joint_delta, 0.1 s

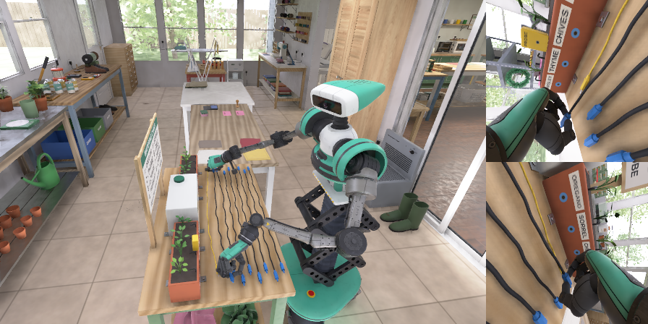R joints 42 44 -42 96 7 -73 19, 601 -336 31, 11 -59 -80, 99 14 3, 2, tips 17 34 107, 18 58 107, 6 44 67, -10 40 59, -21 40 53. L joints 32 46 -29 97 3 -76 21, 571 412 35, 0 60 -80, -100 -7 -5, 2, tips 18 -34 106, 18 -58 108, 6 -44 66, -10 -40 59, -21 -40 53. Torso joints 237. Base. Camera 640 1030 864, -14 -86 -49, -99 14 3

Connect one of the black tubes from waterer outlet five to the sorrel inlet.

R495543503596508417512498t501509495i502492496m500500497r500501498l500501498 L478549517593521440492499t501492495i502508495m500500498r500499499l500499499 B500500500
